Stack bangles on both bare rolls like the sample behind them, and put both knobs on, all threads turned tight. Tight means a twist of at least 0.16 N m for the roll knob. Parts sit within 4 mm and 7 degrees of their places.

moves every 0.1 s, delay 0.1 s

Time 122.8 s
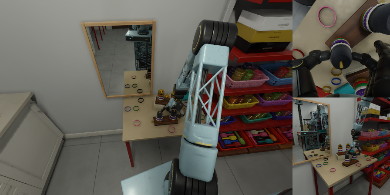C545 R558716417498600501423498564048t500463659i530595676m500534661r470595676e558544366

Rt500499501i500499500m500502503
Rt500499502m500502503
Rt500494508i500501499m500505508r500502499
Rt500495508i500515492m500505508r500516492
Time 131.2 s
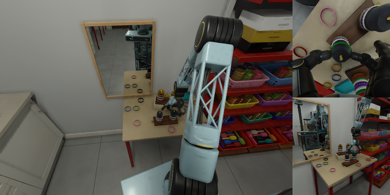C545 R558711418499600501423498564047t500463660i530595676m500534661r470595676e558540362

R500511499t500500501m500500501
Rt500499501m500501501
Rt500499503m500501503
R500500500t500498503m500501503
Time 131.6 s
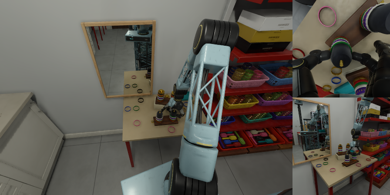C545 R558715417499600501423498564050t500462662i530595676m500536664r470595676e558543365

Rt500496506m500503506
Rt500496506i500510495m500505507r500510495
Ri500519489r500517491
Rt500497503i500520488m500503503r500519489
R500498500t500498501i500519487r500516489
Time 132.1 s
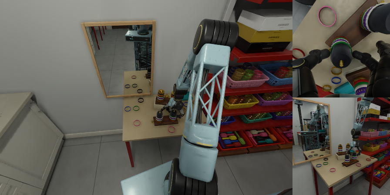C545 R558715418499600501423498564059t500458668i530603672m500540670r470603672e558543365

R500489500t500500499i500513491m500501500r500511491
R500477500i500508494r500510492
R497463499t500500499i500504497
R492457498t500501497i500502498m500499498r500504496
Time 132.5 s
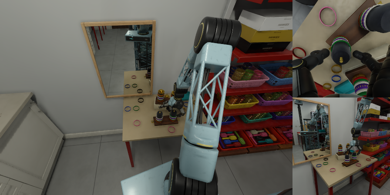C545 R558709417499600502423498564062t500457669i530623658m500542671r470622659e558538359

R478459499t500502499i500501499m500497499r500501499
R464467500t500506499i500498502m500491499r500498502
R453480504t500501499i500502498m500499500r500503498
R450490508t500503500i500500499m500495499r500501499
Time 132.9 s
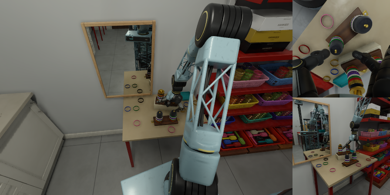C545 R548693417499600502423498564054t500460667i530622659m500537670r470622660e550529351

R449499513t500505499i500497503m500491497r500497502
R449504516t500507499i500493506m500488496r500492506
R449508518t500497500i500505495m500505500r500504496
R450510519t500494499i500506495m500510500r500511490
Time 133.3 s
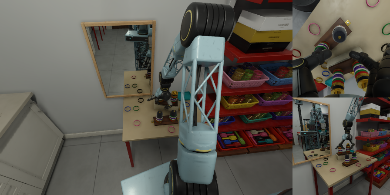C545 R529692422499600501423498564042t500464666i530618663m500529667r470616665e541531354

R452512521i500505496
R453514522i500505496
R455516524i500503497r500505496
R456518524i500502498r500505496
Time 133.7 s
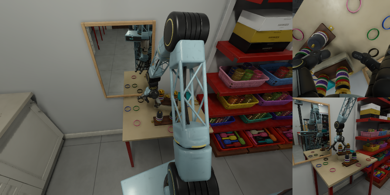C545 R509697430499600501423499564056t500459665i530623659m500539668r470621660e529538362

R457521525i500502498
R458523525i500504496r500501499
R461526525
R464529524r500501499
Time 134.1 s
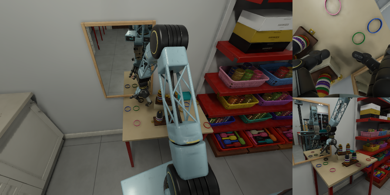C545 R491706441499600500423499564058t500458665i530622660m500539668r470624658e519549371

R470533521
R476535517
R485531511
R492525505
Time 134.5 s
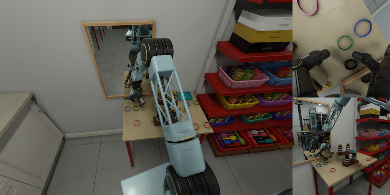C545 R478719450499600500423499564058t500458665i530622659m500539668r470623658e510564379

R498514501
hold
hold
hold
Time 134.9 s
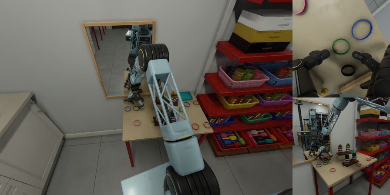C545 R476725451499600501423498564058t500458665i530622659m500539668r470623658e507569382

R500508501
R500516501
R500521500
R500519500
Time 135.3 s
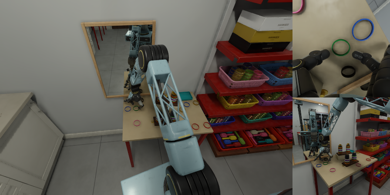C545 R476729451499600501423498564058t500458665i530622659m500539668r470623658e507572383

R500514500
R500509501
R500504500
hold
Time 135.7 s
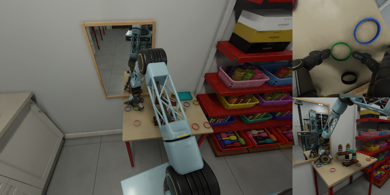C545 R476735452499600501423498564058t500458665i530622659m500539668r470623658e506576385

hold
Rt500503495i500503497m500497495
Rt500505493m500493492
Rm500496494
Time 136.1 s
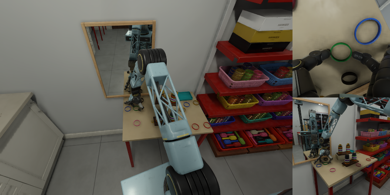C545 R476735451499600501423498564052t500461661i530622660m500536663r470623658e506576385

Rt500503500i500503497m500497501r500501499
Rt500500505i500501499m500498503r500499501
Rt500501503i500500499m500496500r500498501
Ri500500499m500496498r500498502
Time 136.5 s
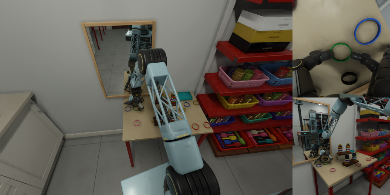C545 R476735451498600501423498564048t500463661i530620661m500534663r470622659e506576385

R500500500i500501499
R500499500r500496503
R500497500t500503498m500496497r500498501
R500495500
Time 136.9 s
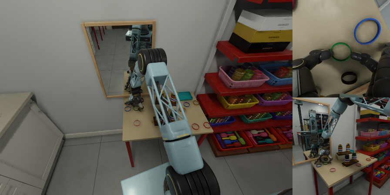C545 R476734451499600501423498564048t500462662i530617664m500533662r470618663e506576385

R500492500t500504498i500503497
R503488498t500504498i500502498m500495498r500505496
R508482495t500505498m500494498r500504496
R516475489t500505497i500503498m500493497r500504497
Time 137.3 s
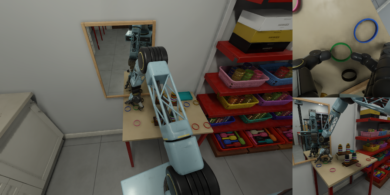C545 R477731451499600501423498564048t500463660i530615665m500534661r470615665e507573384

R525469483
R532466478t500506497i500503498m500491497r500503498
R536465475
R538466474t500508497i500499500m500489496r500499501
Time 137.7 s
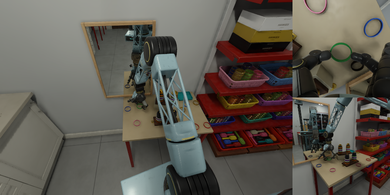C545 R487718443498600502423497564048t500463660i530617664m500534661r470617664e514560378

R539467473
R540469472t500509497i500498502m500488496r500498501
R540470472i500493504m500487495r500498502
R541471472
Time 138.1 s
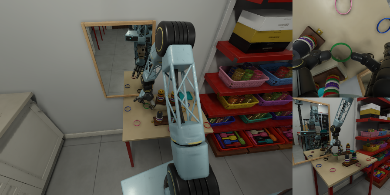C545 R504705432498600502423497564048t500463660i530615665m500534661r470614666e524545368

R542473471t500510496i500495503m500485495r500501499
R542478471t500511496i500495503
R541485472i500495503m500484494r500498502
R534497477t500512495i500495503m500483493r500495503
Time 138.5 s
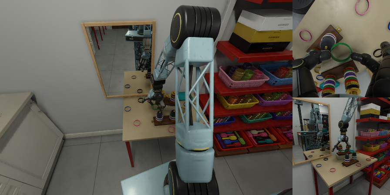C545 R520695420498600502423497564048t500463660i530607670m500534661r470614666e535532356

R522510485i500496502m500482493r500496503
R511514492t500513495i500496502m500481493r500499500
hold
Rt500514494i500497502m500480492r500503498
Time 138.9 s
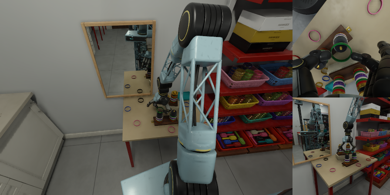C545 R529698414499600501423498564048t500463660i530601673m500534661r470607671e541531354

hold
Rt500515493i500497502m500478491r500503498
R499503500i500496502r500501499
R499507500
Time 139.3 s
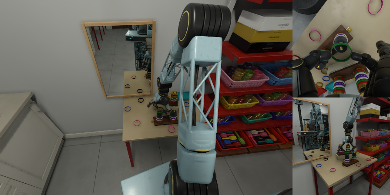C545 R529698414499600501423498564048t500463660i530599675m500534661r470608670e541531354

R498512500499500500500
R499515500
R500519499
R500523499i500498501r500504498
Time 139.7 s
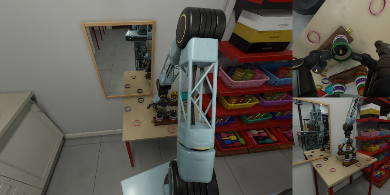C545 R528703414499600500423499564048t500463660i530596676m500534661r470604673e540534357

R500523500
R500521500
R500517500t500508497i500500499m500488496r500501500
R500513500t500500501i500501499m500499500r500498502
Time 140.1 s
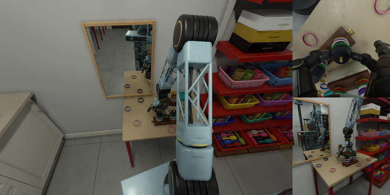C545 R528713414499600500423499564048t500463660i530594676m500534661r470608670e539540365

R500508500m500500501
Ri500501500m500501502
Rt500499501m500502503
R500500500t500499502m500502503r500499501
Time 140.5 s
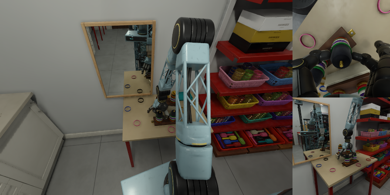C545 R528715414499600500423499564050t500463661i530596676m500536663r470605672e539542366

Rt500493509i500502499m500505508r500501500
Rt500495507i500514492m500505507r500510493
Ri500520489r500509494
Ri500520488r500515489
Rt500498501i500515489
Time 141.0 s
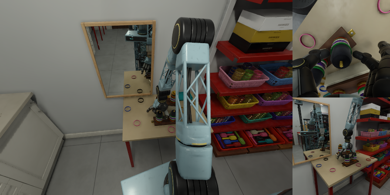C545 R528715414499600500423499564061t500457668i530608670m500541671r470610669e539542366

R500495500t500500499r500506495
R500484500t500501499i500505496r500506494
R501471500t500501499i500505496
R504459500i500505496
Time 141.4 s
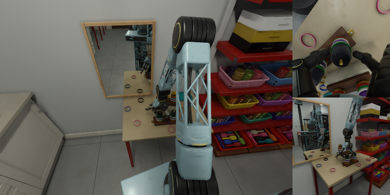C545 R528712414499600500423499564062t500456669i530620661m500542671r470620661e539540364

R514457499t500502498m500499500
R529462497500501500500t500503499i500500499m500495499r500500501
R542473496t500500498i500501499m500499498r500501500
R550485495t500501500i500501500m500497499r500500501e524491485
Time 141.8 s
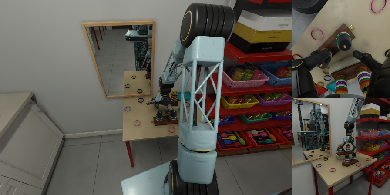C545 R534696414499600501423498564059t500458668i530624658m500540671r470624657e544530352

R553494495t500505499i500495504m500492498r500496504
R554500495t500499499i500499500m500501498r500499500
R555503495500501500500t500501500m500500499
R555506495t500502499i500502498m500496498r500497502
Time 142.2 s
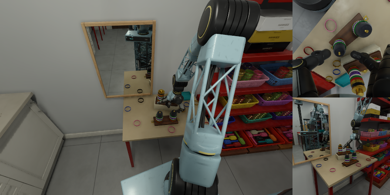C545 R558692411499600501424498565052t500460666i530618662m500536668r470622659e558528347

R554508495t500498499i500503497m500502499r500502498
R553510495i500503497m500503500
R553511495500501499500t500497500i500504497
R553512495r500502499
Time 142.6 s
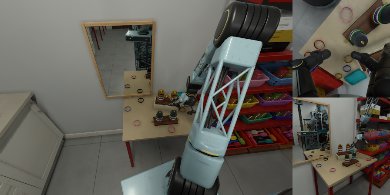C545 R578695409498600501424498565054t500460665i530616664m500537667r470623658e568530347

R552514494500501500500
R552516495i500505496
R551518495i500505496
R550520495
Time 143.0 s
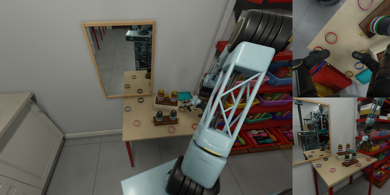C545 R599701407498600501425498566057t500458666i530621661m500539668r470625656e581536347

R549523494500501499500
R548526495i500502498
R544529496
R537532496
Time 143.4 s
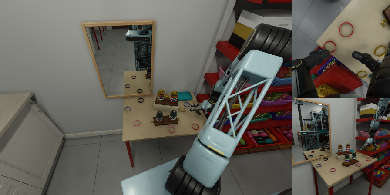C545 R622712405498600500426499567057t500459666i530623659m500539668r470625657e598547349

R527532497i500503497
R515528498
R507520499
R502510499
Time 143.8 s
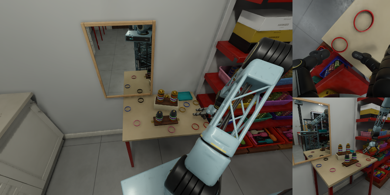C545 R632723404498600500426499567057t500459666i530623659m500539668r470625657e605556352

hold
hold
R500499500500501500500
hold
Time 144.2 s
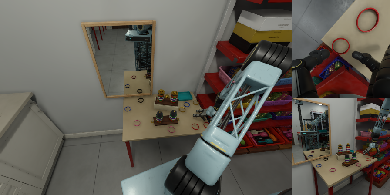C545 R633726404499600501426499567057t500459666i530622659m500539668r470625657e606557353

R500504500
R499512499
R499518499
R500520499
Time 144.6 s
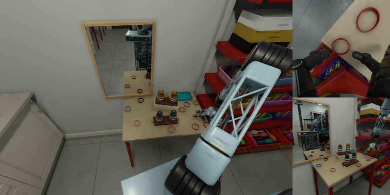C545 R632729404499600500426499567057t500459666i530622659m500539668r470625657e607560355

R500517499
R500512500
R499507500
R500503500
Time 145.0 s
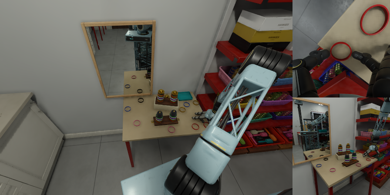C545 R633735403499600500426499567057t500459665i530622659m500539668r470625657e608564356

hold
hold
Rt500502496i500502498m500498495
Rt500504493m500494492
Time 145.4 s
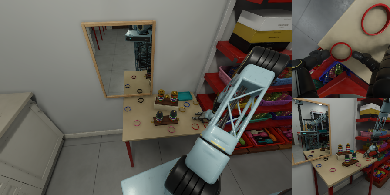C545 R633735403499600500426499568056t500459665i530622659m500539668r470625657e608564357

Rm500496494
Rt500503500m500498501
Rt500501504i500501499m500497502r500498502
Rt500501504i500500499m500496500r500497503
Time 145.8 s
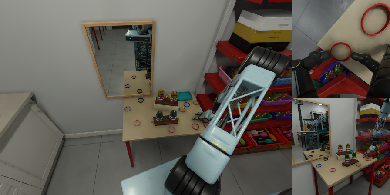C545 R633735404499600500426499567049t500463659i530621660m500535663r470625657e608565357

R499500500t500501501i500499500r500496503
R499500500t500502500r500497503
R499499500t500503499m500497498r500498502
R500497500t500503498i500504497r500496503
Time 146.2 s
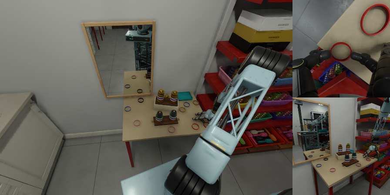C545 R632735404499600501426499567048t500463661i530615665m500534662r470621660e608564357

R500495500r500498501
R500493500m500497498
R498488500t500503499i500502498m500495498
R494482501t500504499m500494498r500505496
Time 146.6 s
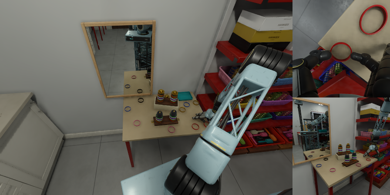C545 R632732404499600501426499567047t500463660i530619662m500534661r470614666e607562355

R487474502t500504498i500499501m500493497r500504496
R476467505t500505498i500496503m500492497r500504497
R466463506500500500500t500506498r500503498
R459463508i500497502m500491497r500503498
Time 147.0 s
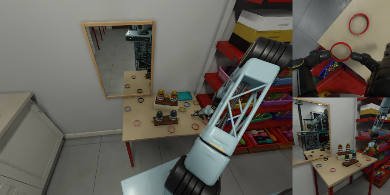C545 R623719405499600501426499567047t500463660i530616665m500534661r470615665e599551352

R456466508t500507497i500497502m500490496r500501499
R454469509i500496503m500489496r500499500
R452471510t500508497i500495503m500488496
R450473510
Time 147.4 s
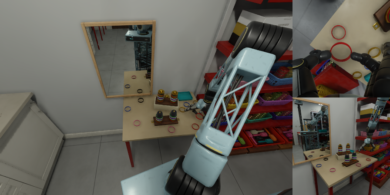C545 R607708408499600501426499568047t500463660i530612667m500534661r470612667e588542351

R449476509t500509496i500497502m500487495r500503498
R448478510t500510496i500495503m500486495r500503497
R447480510
R446483510t500511495i500496502m500484494r500501499
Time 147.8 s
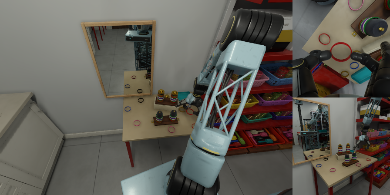C545 R586698412499600501426499568047t500463660i530607670m500534661r470612667e574534349

R447489509i500496502r500494504
R450495509t500512495m500483493r500492505
R458503508i500497502m500482493
R471511506t500513495i500497502m500481493r500495503
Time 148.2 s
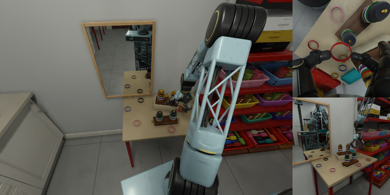C545 R565694416499600501426499567047t500463660i530603672m500534661r470607670e561530350

R484513503t500513494i500496502m500480492r500494503
R494508501
Rt500514494i500497501m500479491r500495502
Rt500515494i500497501m500478491r500495502
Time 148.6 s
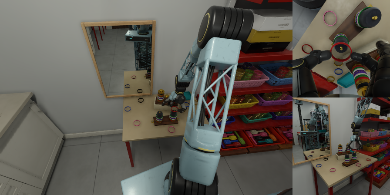C545 R558698417499600501426499567047t500463660i530599674m500534661r470600674e557533354

hold
R500502500
R500506500i500498501r500498501
R500512501
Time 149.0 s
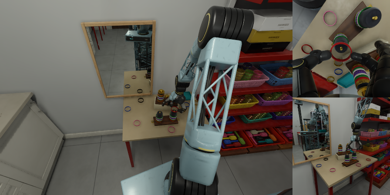C545 R558698417499600501426498567047t500463660i530596675m500534661r470596675e557533354

R500518501
R499522500
R499525499
R500523499t500509497m500488496
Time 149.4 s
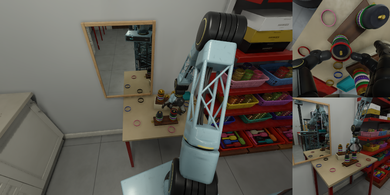C545 R558706418499600501426498567047t500463660i530595676m500534661r470595676e557537359

R501518499t500501500m500499500
R501511500t500499501m500500501
Rt500499502m500501502
Rt500498503m500501503
